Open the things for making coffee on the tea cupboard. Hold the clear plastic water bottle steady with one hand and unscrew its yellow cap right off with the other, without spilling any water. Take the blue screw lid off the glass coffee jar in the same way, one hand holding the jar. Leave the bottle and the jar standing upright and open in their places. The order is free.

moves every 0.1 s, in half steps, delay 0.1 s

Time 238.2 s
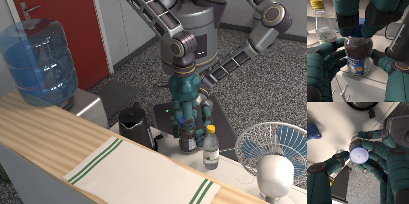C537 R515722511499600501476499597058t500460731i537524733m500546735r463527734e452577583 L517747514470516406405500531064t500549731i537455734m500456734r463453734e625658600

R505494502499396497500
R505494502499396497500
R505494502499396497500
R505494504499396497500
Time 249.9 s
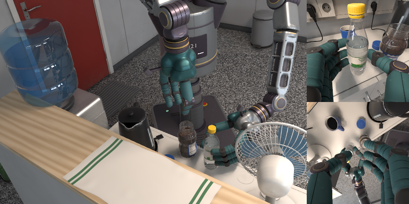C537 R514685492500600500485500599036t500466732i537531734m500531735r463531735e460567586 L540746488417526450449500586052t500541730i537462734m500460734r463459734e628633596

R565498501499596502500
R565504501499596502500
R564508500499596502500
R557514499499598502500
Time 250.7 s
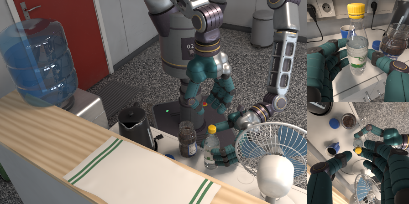C537 R537692491500600501596500527036t500466732i537531734m500531735r463531735e484567583 L540746488417526450448500586052t500541730i537462734m500460734r463459734e628633596

R513530501500590500500e521528487
R508526501500578500500e497538481
R502522501500564500500e486538483
R501514503498546499500e492526488
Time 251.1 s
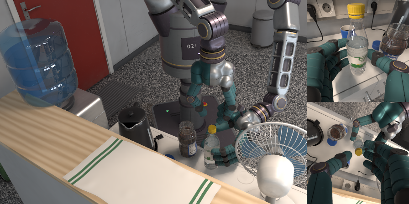C537 R539698490499600501595501469036t500466732i537531734m500531735r463531735e486571581 L540746488417526450448500586052t500541730i537462734m500460734r463459734e628633596

R500508504498530499500
R500502504498514499500
R499498502501504498500
R499498502501500498500
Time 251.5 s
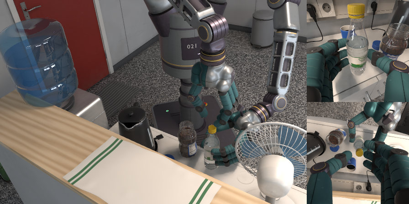C537 R539700491500600500590500456036t500466732i537531734m500531735r463531735e485572581 L540746488417526450448500586052t500541730i537462734m500460734r463459734e628633596

hold
hold
R502504501500506500500
R505514498500512500500
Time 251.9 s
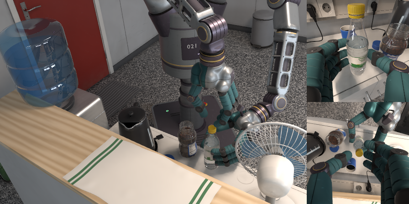C537 R539700490500600500589500454036t500466732i537531734m500531735r463531735e486572581 L540746488417526450448500586052t500541730i537462734m500460734r463459734e628633596

R506530496500518500500
R504540495499518502500
R503542499499516502500 Lt500476493r500517495
R504536502498512499500
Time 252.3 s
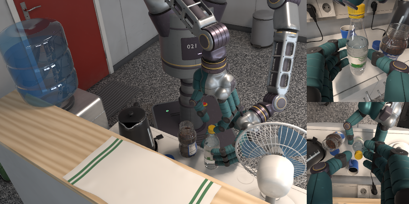C537 R540708489499600501583501444036t500466732i537531734m500531735r463531735e489578578 L540746488417526450448500586052t500541730i537462734m500460734r463459734e628633596

R499522502
R497512503498502499500
hold
hold
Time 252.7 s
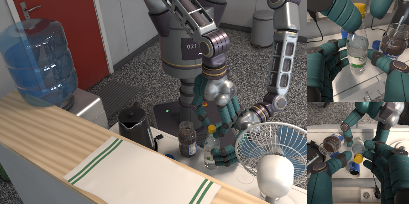C537 R540713489500600501581500441036t500466732i537531734m500531735r463531735e489579578 L540746488417526450449500586052t500541730i537462734m500460734r463459734e628633596

R499496502
hold
hold
hold
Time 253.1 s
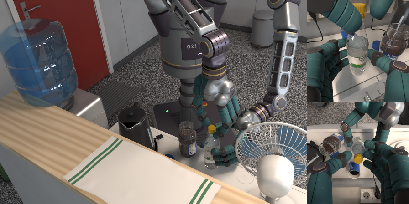C537 R540712489500600500581500441036t500466732i537531734m500531735r463531735e489579578 L540746488417526450449500586052t500541730i537462734m500460734r463459734e628633596

R499496502
hold
hold
Rt500505500i500496500m500494500r500494500
R497496501
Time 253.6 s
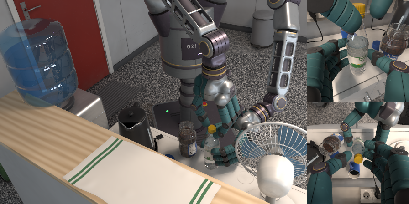C537 R540712489500600500581500441034t500467732i537530734m500530735r463530735e489579578 L540746488417526450449500586052t500541730i537462734m500460734r463459734e628633596

Rt500505500i500496500m500494499r500494499
Rt500505500i500496500m500494499r500494499
Rt500505500i500496500m500494500r500494500
Rt500505500i500496500m500499500
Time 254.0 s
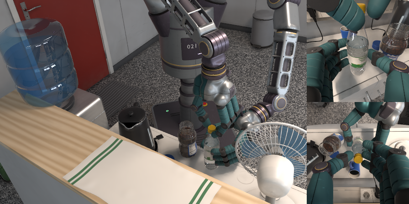C537 R540712489500600500581500441021t500473732i537525734m500523735r463522734e489579578 L540746488417526450449500586052t500541731i537462734m500461734r463459734e628633596

Rt500505500i500496500m500501500r500496500
Rt500499500i500496500r500495500
Rt500499500i500496501r500495500
Ri500496501r500499500
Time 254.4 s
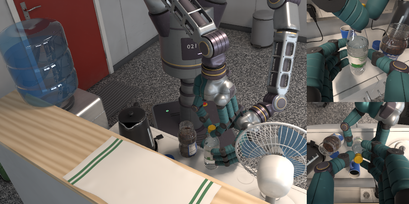C537 R540712489500600500581500441021t500475732i537520734m500524735r463517735e489579578 L540746488417526450449500586052t500541731i537462734m500461734r463459734e628633596

Ri500495500r500501500
Ri500494500
Ri500494500
Ri500494500
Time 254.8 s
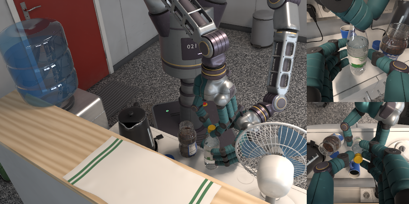C537 R540712489500600500581500441022t500474732i537514735m500524735r463518735e489579578 L540746488417526450449500586052t500541731i537462734m500461734r463459734e628633596

Rt500505498i500497499m500497499r500496499
Rt500516494i500494496m500491497r500491496
Rt500525489i500490494m500486495r500486494
Rt500526488i500489495m500485495r500485494
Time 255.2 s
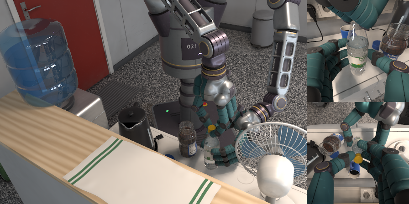C537 R540713489500600500581500441016t500479731i537507732m500523734r463517734e489579578 L540746488417526450449500586052t500541731i537462734m500461734r463460734e628633596

Rm500484494r500485494
Rr500484494
hold
hold
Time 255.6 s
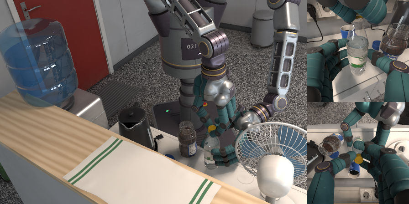C537 R540713489500600500581500441014t500480730i537499729m500523734r463517734e488579578 L540746488417526451449500586052t500541730i537462734m500460734r463459734e628633596

hold
hold
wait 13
R499492502t500522490m500483494r500483493
hold
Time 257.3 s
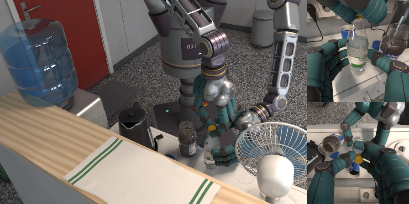C537 R540713489500600500581500441014t500480730i537499729m500523734r463517734e488579578 L540746488417526451449500586052t500541730i537462734m500460734r463459734e628633596

hold
R498494505500492500500
R497494507500480500500
R495492507500466500500
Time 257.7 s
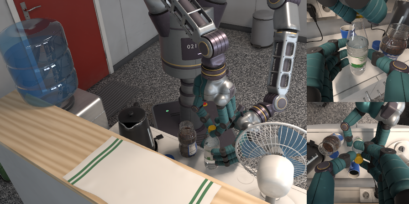C537 R540713489500600500583500445014t500480730i537499729m500523734r463517734e487579578 L540746488417526451449500586052t500541731i537462734m500461734r463460734e628633596

R493492506500450500500
R489492504500432500500
R488492503500418500500t500521491r500485494
R485492500500404500500
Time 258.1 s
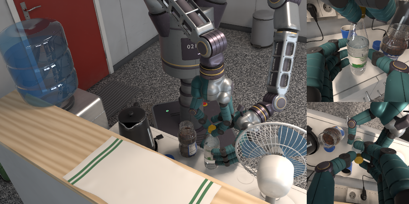C537 R538713490500600500598500481014t500481730i537499729m500523734r463516734e483580577 L540746488418526449447499585052t500543731i537463733m500462733r463461733e628632596

R486492498500400500500
R490492498500430500500
Rr500483493
hold
